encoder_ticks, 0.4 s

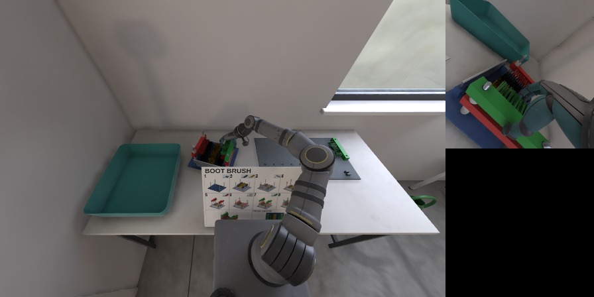R joints 38 71 69 80 -36 48 -52, 561 126 117, -1 1 -100, 31 95 0, 53, tips 12 7 105, 20 72 105, 5 72 105. Torso joints 581. Base. Head 0 50. Camera 17 159 749, 64 0 -77, 0 -100 0
2480,2858,2837,2955,1633,2590,1454,53,12,7,105,20,72,105,5,72,105,581,0,0,2048,2048,2616

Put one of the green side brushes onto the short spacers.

2478,2860,2836,2954,1632,2589,1454,60,12,3,105,20,76,105,5,75,105,581,0,0,2048,2047,2616
